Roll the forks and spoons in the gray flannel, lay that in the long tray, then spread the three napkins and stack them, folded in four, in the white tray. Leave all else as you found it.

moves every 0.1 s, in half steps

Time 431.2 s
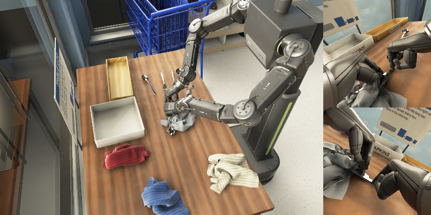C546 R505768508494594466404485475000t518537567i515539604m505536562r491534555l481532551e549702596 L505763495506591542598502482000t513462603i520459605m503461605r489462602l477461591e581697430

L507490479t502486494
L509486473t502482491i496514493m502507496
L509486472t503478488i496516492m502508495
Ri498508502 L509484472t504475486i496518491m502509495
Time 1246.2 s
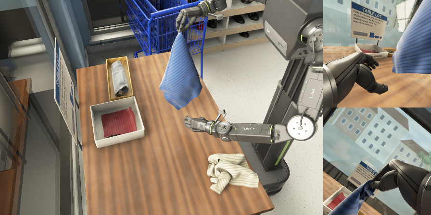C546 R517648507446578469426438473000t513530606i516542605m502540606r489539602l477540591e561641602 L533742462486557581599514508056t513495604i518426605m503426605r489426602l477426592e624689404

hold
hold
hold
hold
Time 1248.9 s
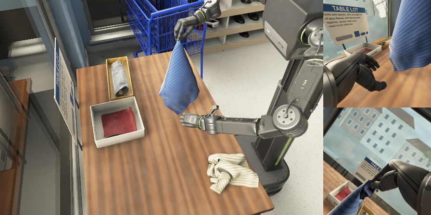C546 R515663513450580467426441468000t513530606i516542605m502540606r489539602l477540591e568646609 L529739459506580559596512474041t513487604i518434605m503433605r489433602l477431591e605670397

R498532522 L489502509481526507500
R500530525501496496500 L490506514483526510500
R500528525 L489506516483526510500
R500530525503496497500 L490506514485524510500
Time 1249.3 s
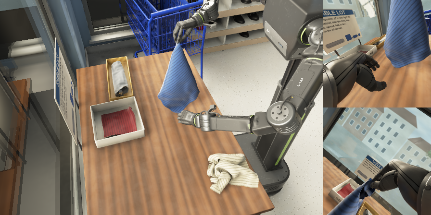C546 R515669517453581466426443465000t513530606i516542605m502540606r489539602l477540591e572646613 L526740461510587548589514457041t513487604i518434605m503433605r489433602l477431591e600669399

R498528522502496499500e516490517 L490506514485524510500
R498528522502496499500e515490514 L492506514485524510500
R498528522501496498500e517494515 L491506516485526510500
R498528524501496496500 L492508514484526512500
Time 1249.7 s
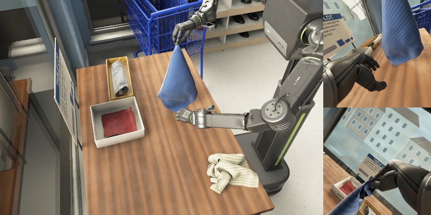C546 R514674521455582466426444463000t513530606i516542605m502540606r489539602l477540591e575645616 L525742463511592539581514443041t513487604i518434605m503433605r489433602l477431591e596669403

R500528525501496496500 L491508516485526510500
R500528525503496497500 L490508514485526510500
R498528524 L491508516485526510500
R498528522502496499500 L492508514484524512500
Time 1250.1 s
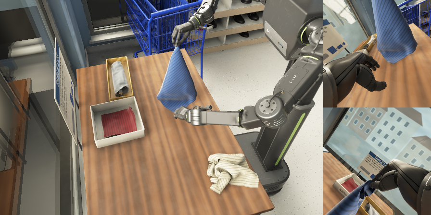C546 R514679525457584466426446461000t513530606i516542605m502540606r489539602l477540591e579645618 L523743466510595529570514430041t513487604i518434605m503433605r489433602l477431591e593670407

R498528522501496498500 L492506514484524512500
R498528522501496496500 L492506514485526510500
R498528522501496496500 L492506514485526510500
R500528523501496496500 L492508514485526510500
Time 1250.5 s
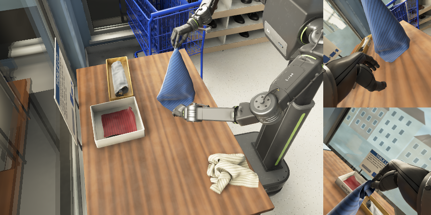C546 R513684529459585466426447458000t513530606i516542605m502540606r489539602l477540591e581645620 L521745468508598520559511420041t513487604i518434605m503433605r489433602l477431591e589670411

R500528525502496499500 L492508512485524510500
R500528523502496499500 L492508514485526510500
R498528522502496499500 L492508514485524510500
R498528522501496496500 L492508514485526510500
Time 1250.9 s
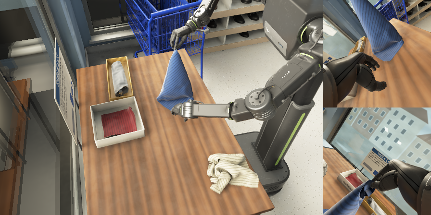C546 R512689533461585465426449456000t513530606i516542605m502540606r489539602l477540591e583645621 L519747470504599510546507411041t513487604i518434605m503433605r489433602l477431591e586670416

R499524520 L492506512487522511500
R499522518501498498500 L495506511489520509500
R501516513501498498500 L498504508492516508500
R500510508 L499502504493512504500
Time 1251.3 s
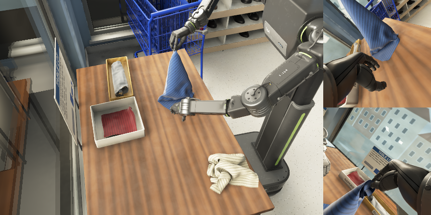C546 R512693536463586465426450455000t513530606i516542605m502540606r489539602l477540591e585645622 L518748471500600504535503406041t513487604i518434605m503433605r489433602l477431591e583670420

R501506504 L501500502495506503500
hold
hold
hold
